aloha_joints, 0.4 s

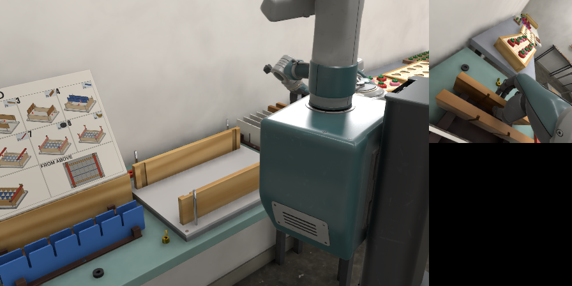R joints 81 63 -92 40 57 -74 86, 512 -713 47, 0 -1 -100, -18 -98 1, 24, tips 15 27 124, 24 66 125, 6 67 125, -10 40 66, -22 39 60. Torso joints 649. Base. Camera -253 630 660, 60 -67 -43, -76 -65 -3
[1.409, 1.095, -1.611, 0.694, 1.001, -1.286, 1.500, 0.25, 0.015, 0.027, 0.124, 0.024, 0.066, 0.125, 0.006, 0.067, 0.125, -0.010, 0.040, 0.066, -0.022, 0.039, 0.060, 0.649, 0.000, 0.000, 0.000]

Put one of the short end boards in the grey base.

[1.411, 1.100, -1.612, 0.704, 0.999, -1.290, 1.504, 0.23, 0.015, 0.031, 0.124, 0.022, 0.062, 0.125, 0.005, 0.064, 0.126, -0.010, 0.040, 0.066, -0.021, 0.040, 0.059, 0.649, 0.000, 0.000, 0.000]
